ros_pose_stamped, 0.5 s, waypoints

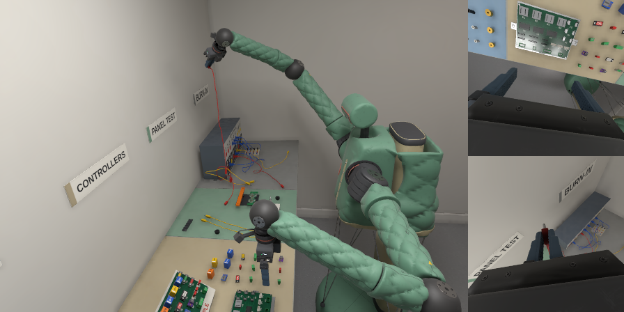R 850 -205 797, 62 -45 -64, -59 -81 0, 12. L 456 701 254, 0 0 -100, 0 -100 0, 110. Base. Camera 341 1438 987, 23 -89 -40, -97 -20 -10
right_pose: {position: {x: 0.8498, y: -0.2054, z: 0.7969}, orientation: {x: 0.862, y: -0.278, z: 0.404, w: 0.131}}
right_gripper: {position: 0.0117}
left_pose: {position: {x: 0.4558, y: 0.7005, z: 0.2544}, orientation: {x: 1.000, y: 0.001, z: -0.001, w: 0.000}}
left_gripper: {position: 0.1100}
base: {forward: 0.0000, left: 0.0000, turn_left: 0.000}

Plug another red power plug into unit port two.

right_pose: {position: {x: 0.8524, y: -0.1240, z: 0.8088}, orientation: {x: 0.862, y: -0.278, z: 0.404, w: 0.130}}
right_gripper: {position: 0.0000}
left_pose: {position: {x: 0.4559, y: 0.6999, z: 0.2549}, orientation: {x: 1.000, y: 0.001, z: -0.001, w: -0.001}}
base: {forward: -0.0001, left: 0.0000, turn_left: 0.000}
